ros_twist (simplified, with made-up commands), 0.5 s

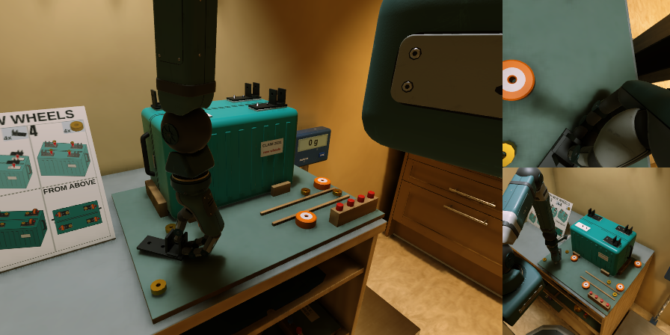R 473 144 45, 50 33 -80, -66 -44 -60, 9, tips 15 35 124, 21 59 125, 4 60 125. Base. Camera 57 334 399, 69 -60 -41, -65 -76 1

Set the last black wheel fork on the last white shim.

twist: {linear: {x: 0.004, y: -0.003, z: 0.111}, angular: {x: 0.00, y: 0.00, z: 0.14}}
gripper: {position: 0.008}
thumb: {thumb_x: 0.000, thumb_y: 0.000, thumb_z: 0.000}
index: {index_x: 0.000, index_y: 0.000, index_z: 0.000}
middle: {middle_x: 0.000, middle_y: 0.000, middle_z: 0.000}
cmd_vel: {linear: {x: 0.000, y: 0.000}, angular: {z: 0.000}}
